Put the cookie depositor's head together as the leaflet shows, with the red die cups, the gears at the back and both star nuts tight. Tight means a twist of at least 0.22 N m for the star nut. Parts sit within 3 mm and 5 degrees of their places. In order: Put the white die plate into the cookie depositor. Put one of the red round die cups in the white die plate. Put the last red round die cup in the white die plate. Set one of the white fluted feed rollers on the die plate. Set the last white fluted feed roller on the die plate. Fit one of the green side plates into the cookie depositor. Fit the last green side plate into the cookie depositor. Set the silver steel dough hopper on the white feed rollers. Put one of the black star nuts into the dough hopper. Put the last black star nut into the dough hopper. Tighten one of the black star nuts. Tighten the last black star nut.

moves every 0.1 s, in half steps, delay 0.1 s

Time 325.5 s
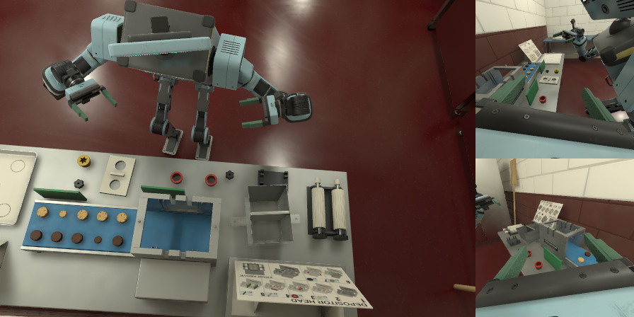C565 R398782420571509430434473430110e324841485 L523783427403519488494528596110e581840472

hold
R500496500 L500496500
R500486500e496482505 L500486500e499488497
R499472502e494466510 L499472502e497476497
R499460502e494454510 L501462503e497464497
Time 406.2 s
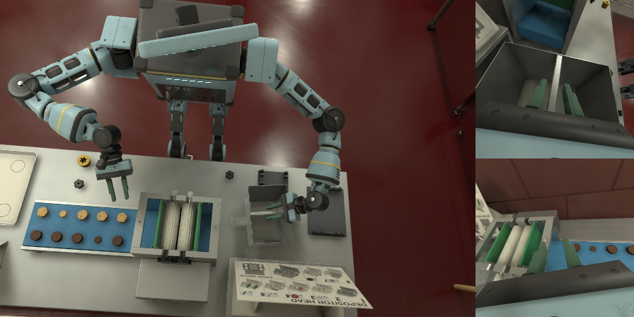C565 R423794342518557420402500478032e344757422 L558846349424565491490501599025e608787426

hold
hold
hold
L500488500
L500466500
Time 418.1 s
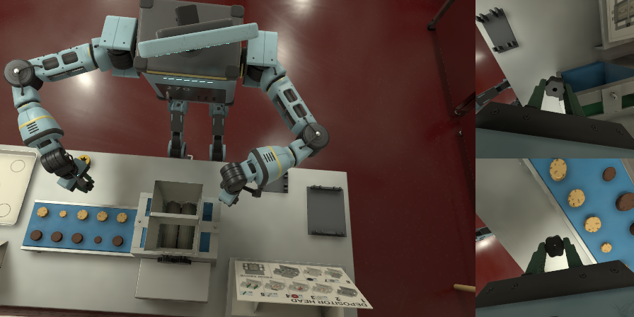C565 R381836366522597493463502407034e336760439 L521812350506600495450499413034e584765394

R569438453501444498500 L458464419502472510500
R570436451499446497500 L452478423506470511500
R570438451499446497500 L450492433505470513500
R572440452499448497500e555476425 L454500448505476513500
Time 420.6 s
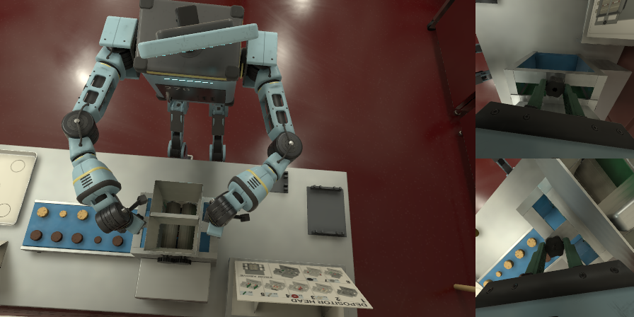C565 R437811330514597522584500446034e395755387 L506810326493600502481500402034e560764383

hold
hold
R499500497490510504508 L501500498498508506508
R499502497478518506500 L501500498495522511500
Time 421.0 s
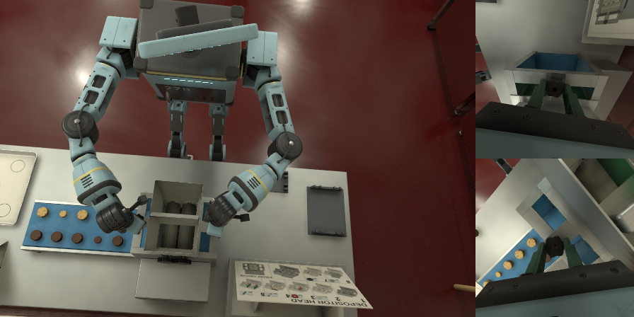C565 R437811330514597521584500446034e395755387 L506810326493600501481500402034e560764383

R499502497472522506500 L501500498493554512500
R499500497474528504500 L501500498489584506500
R500500500488554502500 L501500498486600503500
R500500500503584499500e486486507 L501500498483604504500
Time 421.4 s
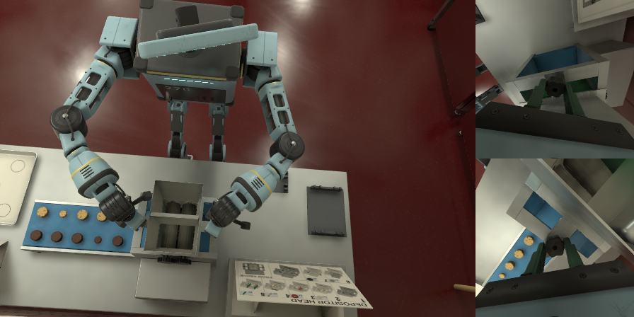C565 R437811330511599503574494434035e385752390 L506810326488599502446495416035e561765384

R500500500509600499500 L501500498482602506500
R500500500513602499500 L499500497484602506500
R500500500513600499500 L499500497485604505500
R500500500513600499500 L499500497485604505500
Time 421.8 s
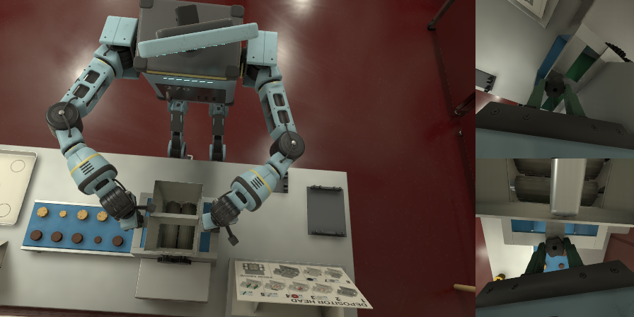C565 R437811330512599499506499400035e383749391 L506810326489599501401489488035e561764384

R500500500513602499500 L499500497485602505500
R500500500515602500500 L499500497485602505500
R500500500518602499500e510486498 L498500499487602505500
R500500500516602498500 L498500499487604505500
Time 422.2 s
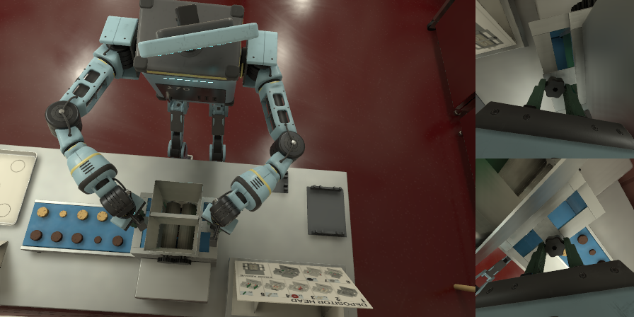C565 R437811330512599499435506424035e384747391 L506810326489599501422491561035e562764384

R500500500515600500500 L498500499487604505500
R500500500514600497500 L498500499486602503500
R500500500514602497500 L498500499486602503500
R500500500513602499500 L498500499486604503500
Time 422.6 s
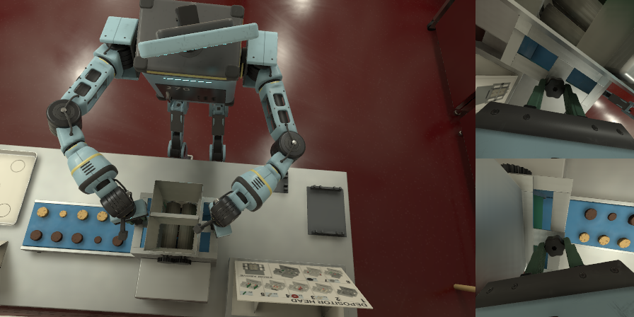C565 R437811330512599499403511481035e384746391 L506810326488599501477496597035e562764384

R500500500515602500500 L498500499486604503500
R500500500513602499500 L498500499486602503500
R500500500513602499500e506484500 L498500499486602503500
R500500500514600497500 L498500499485602505500
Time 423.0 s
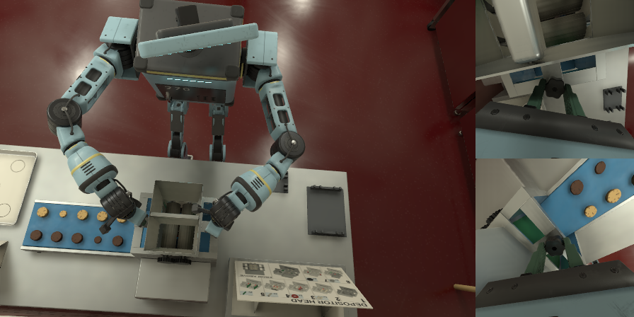C565 R437811330512599499423509563035e386743391 L506810326489599501560506580035e561764383

R500500500513600499500 L498500499485602505500
R500500500513602501500 L498500499485604505500
R500500500513602501500 L498500499485604505500
R500500500513600499500 L498500499485602505500
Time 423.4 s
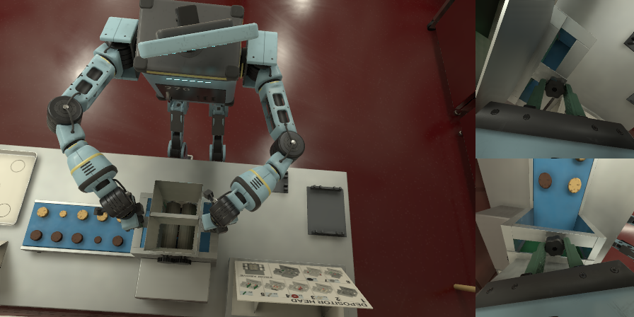C565 R437811330512599499487502599035e386740391 L506810326489599501598510514035e561763383

R500500500513600499500 L498500499487602505500
R499498502513594499500 L498500499487596505500
R499498502511560500500 L498500499492560503500
L498500499495522502500
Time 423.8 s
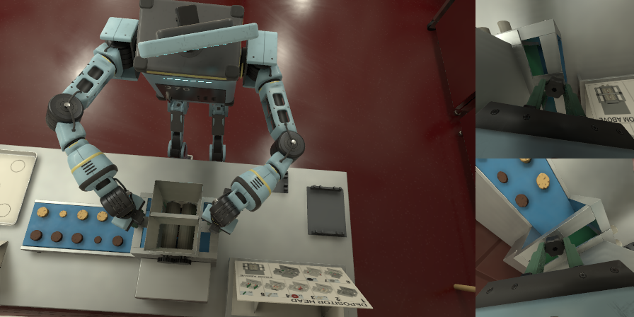C565 R437811329512599498549496587035e387738392 L506810326489599501586510451035e562763384

hold
L498500499499500502500
hold
hold
R500500500501496498513 L498500499499496502513
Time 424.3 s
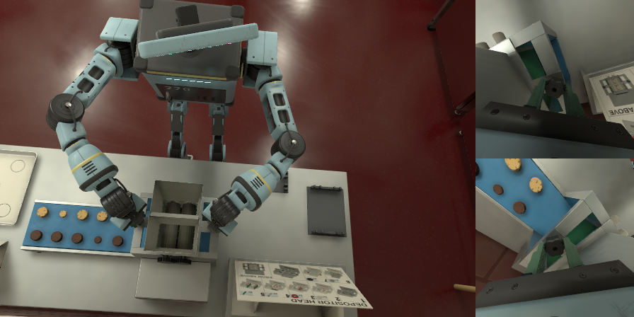C565 R437811330512599499557494582035e388738392 L506810326489599500581510442035e562763384

R500500500499486497500 L498500499502484501500
R499500502496452500500 L500502500506450500500
R499502502491416501500e498506499 L500502500512414498500
R500502500487398499500 L503500499514398497500
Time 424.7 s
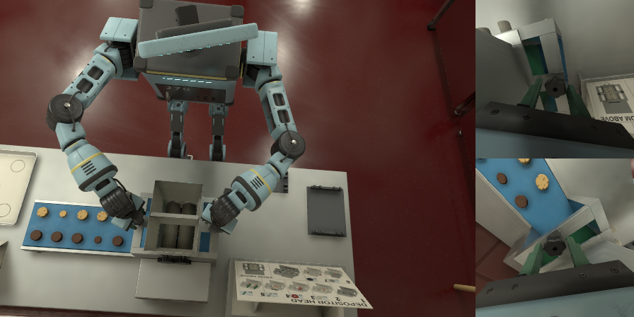C565 R437811330512599500525497597048e387739391 L506810326488599500596512475048e562764384

R498500499487394501500 L500500500514394497500
R498500499487394501500 L500500500514394497500
R500500500487394501500 L500500500514394497500
R500500500487394501500 L502500501512394496500e504494502
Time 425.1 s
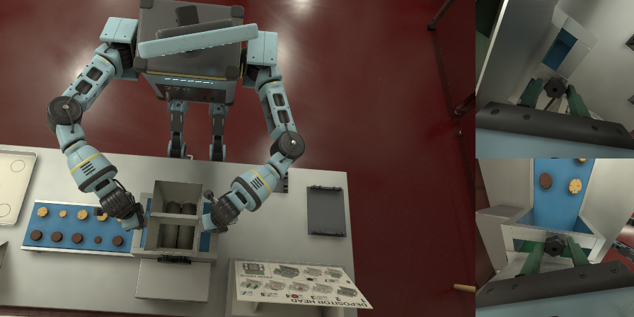C565 R437811330512599500449506586048e386742391 L506810326488599501585510552048e562764384

R502498501487394499500 L500500500512396498500
R500500500487396499500 L500498500513396499500
R500502500487396501500 L500502500514394497500
R501500498485394500500 L500500500514394497500
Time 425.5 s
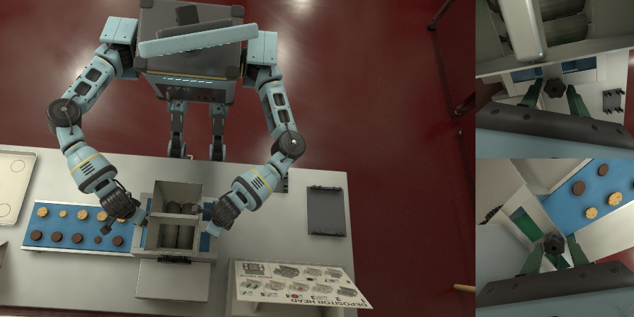C565 R437811330512599500403512523048e385745391 L506810326488599501522502597048e562763384

R500500500487394499500e497506501 L500500500514394497500
R500500500487396499500 L500500500514396497500
R500500500487394501500 L500500500512396496500
R500500500487394501500 L500500500512394496500
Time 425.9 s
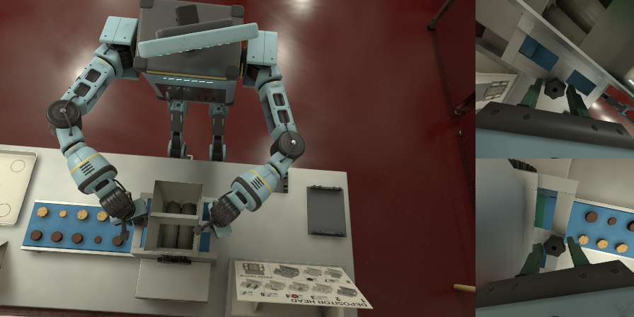C565 R437811330512599500417510446048e384747391 L506810326488599501446493584048e562764384

R500500500487396501500 L500500500513394499500
R500500500487396499500 L500500500513394499500
R500500500487394499500 L500500500514394497500
R500500500487394501500e500500500 L500500500514396497500
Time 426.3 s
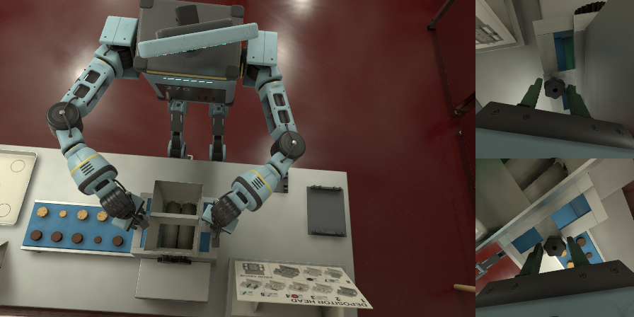C565 R437811330512599500471504405048e384749391 L506810326487599500405488529048e562764384

R500500500485394500500 L500500500514396497500
R501498498487394499500 L500500500514394497500
R500500500487396501500 L500500500514394497500
R500500500487396501500 L500500500514396497500
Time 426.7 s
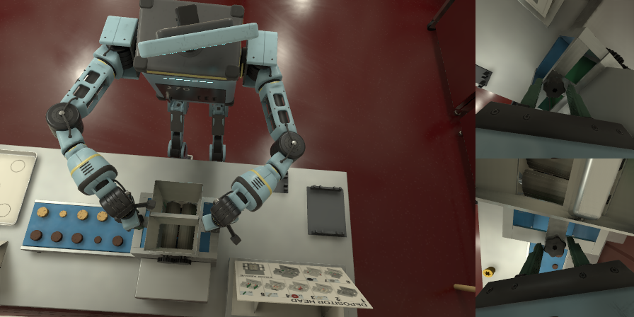C565 R437811330512599499556493418048e383751391 L506810326487599501418490443048e562765384

R500502500487394501500 L500500500514396497500
R500500500487394499500 L500500500514394497500
R500500500489402500500 L500500500512402496500
R498500499491440501500 L500500500507438499500
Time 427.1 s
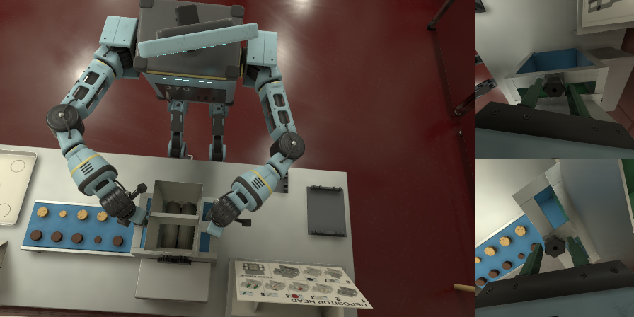C565 R437811330513599500595488473048e383753391 L506810326488599500473497404048e562765384

R500500500497478501500
R500500500500496500500
hold
R500500500500502500484 L500500500500500500484
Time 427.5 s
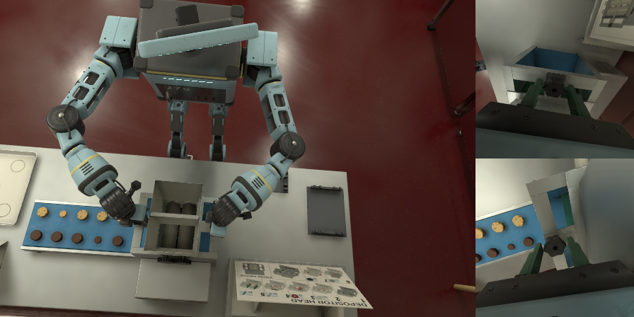C565 R437811330512599500599488491048e383753391 L506810326487599500491499400048e562766384

R500500500500504500500 L500500500500504500500
R500500500502514501500e499494502 L500500500498514499500
R500502500506550500500 L500500500494550500500
R500502500511586500500 L500500500488586502500
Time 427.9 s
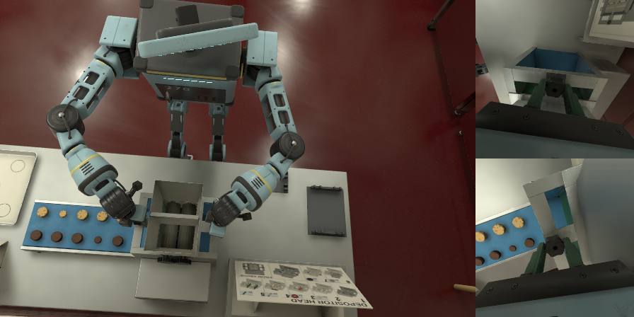C565 R437811329512599499596488474036e383752391 L506810326488599501474497403035e562765384

R500502500513602499500 L498500499486602503500
R500502500513606499500e502490501 L498500499485604505500
R500502500513606499500 L498500499485606505500
R500502500513606499500 L498500499485606505500
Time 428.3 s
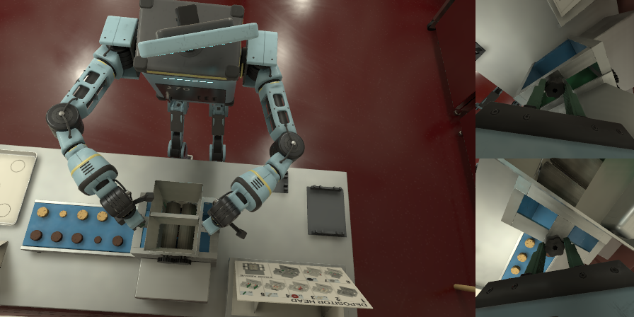C565 R437811329512599499549493413035e383751391 L506810326488599501414491450035e561765384

R500500500513606499500 L498500499485606505500
R500500500513606499500 L498500499485606505500
R502500501513606499500e502488501 L498500499484606506500
R502498501513606499500 L498500499484606506500
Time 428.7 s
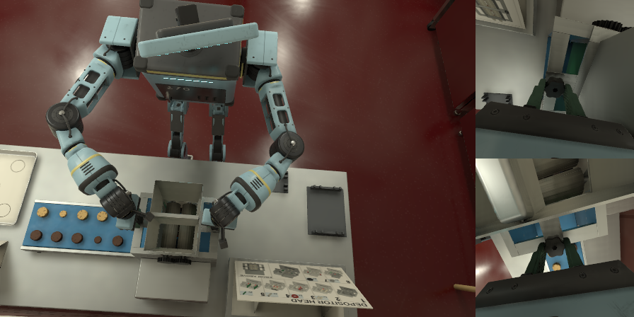C565 R437811330512599499482501402035e383750391 L506810326489599501402489518036e561764384

R502498501514606497500 L498500499485604505500
R500498500516606498500 L498500499485604505500
R500498500516606498500 L498500499485606505500
R500500500516606498500e504486500 L500498500486606503500
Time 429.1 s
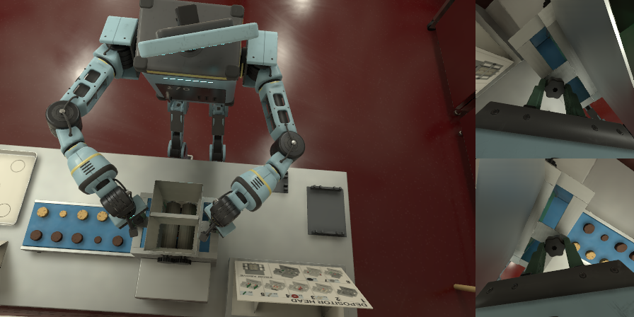C565 R437811330511599499412510453035e384748391 L506810326488599501453494588035e562764384

R500500500514606497500 L500498500486606503500
R500500500514606497500 L500500500486606503500
R500498500513606499500 L500500500486606503500
R498498499515606500500 L500500500486606503500
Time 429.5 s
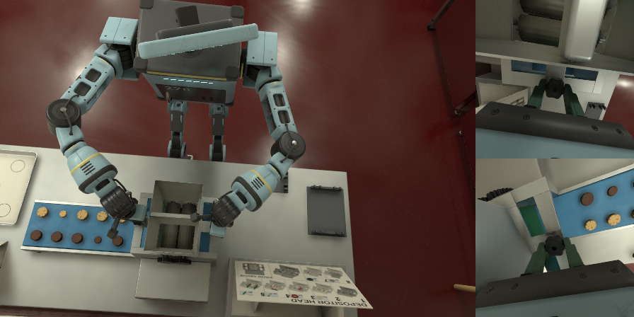C565 R437811330512599499406511531035e385745391 L506810326488599501530503595035e562764384

R498498499514606497500 L500500500486604503500
R498498499513606499500 L498500499486604503500
R498498499513606499500e506482502 L498498499486606503500
R498498499513606499500 L498498499485606505500
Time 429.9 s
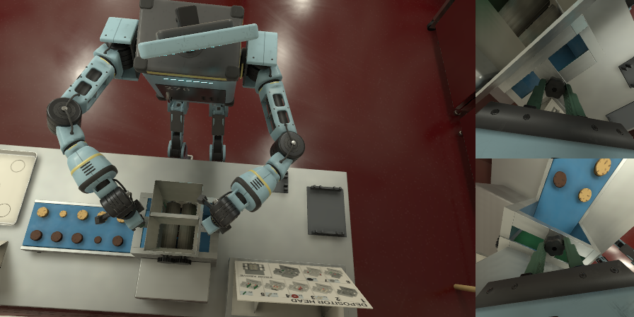C565 R437811330513599500457506590035e386742391 L506810326489599502589509545035e561764383

R498498499513606501500 L498498499484606506500
R498500499514606502500 L500498500484606506500
R497500501515606500500 L500498500485606505500
R497500501513598499500 L498498499486598503500
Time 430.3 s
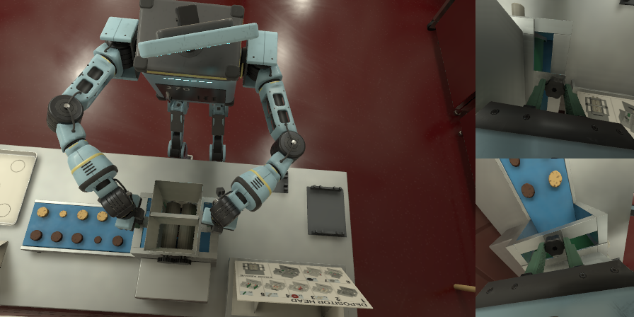C565 R437811329512599499534497594035e387739392 L506810326488599501594511467036e562764384

R497500501509562499500 L498498499490562502500
hold
hold
hold
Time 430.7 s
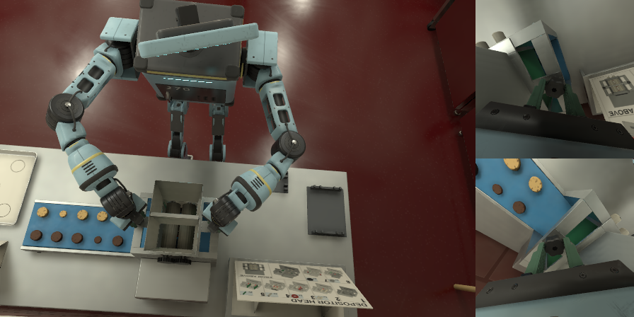C565 R437811329512599498558494581035e387738392 L506810326488599500581510443035e562763384

R497500501503496499513 L498500499500496500513
R497500501500486500500 L498500499502486501500
R499502502496450500500 L500500500506450500500
R502502501491414501500 L502502501512414498500
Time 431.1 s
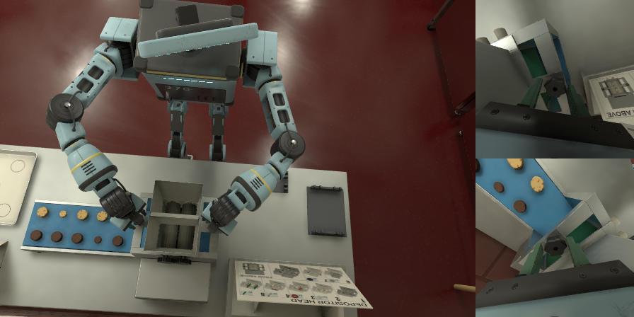C565 R437811329512599499550495586048e387738392 L506810326488599500586511451048e562763384

R502500501487398499500 L502502501514398497500
R500498500487394499500 L500500500514396497500
R500500500487394501500e498508499 L500500500512396496500
R500500500487394501500 L500500500512394496500
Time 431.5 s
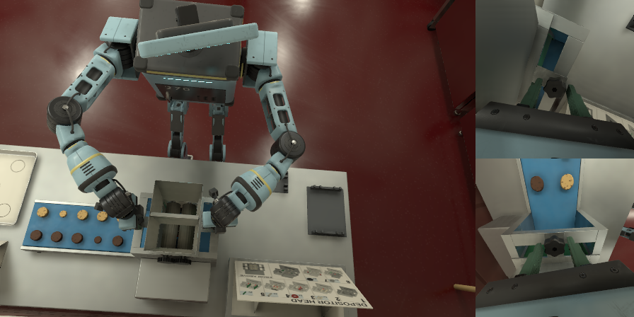C565 R437811330512599500467504594048e386742391 L506810326488599500593511534048e562764384

R502500501487394501500 L500500500513394499500
R500502500487396501500 L500500500513394499500
R500500500487396499500 L500500500514394497500
R498500499487394499500 L500500500514396497500e501494498
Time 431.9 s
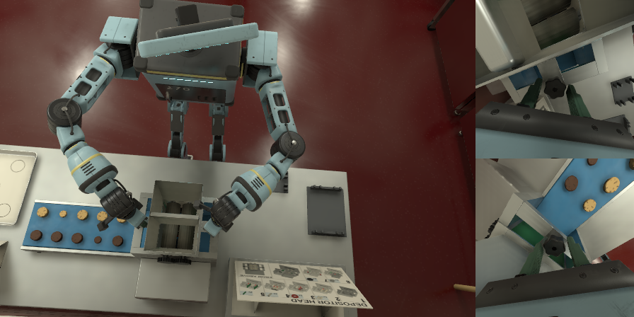C565 R437811330512599500410511542048e385745391 L506810326488599500540504591048e562764384

R498500499487394501500 L500500500514396497500
R500498500485394500500e498502499 L500498500514394497500
R502498501486394498500 L500498500514394497500
R500500500487396499500 L500500500512394496500
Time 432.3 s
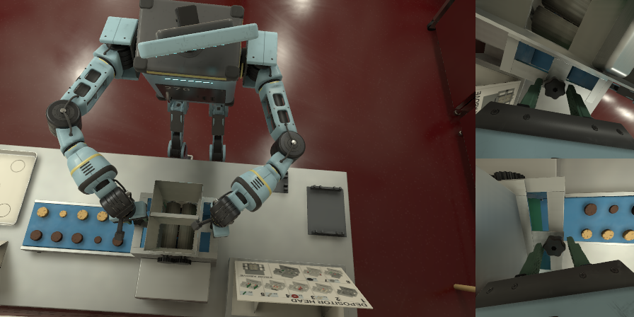C565 R437811330512599499407511464048e384747391 L506810326488599501463495593048e562763384

R500502500487396501500 L500502500512394496500
R501500498487394501500 L500500500513396499500
R500500500487394501500 L502500501513396499500
R500500500487396501500 L500500500514394497500
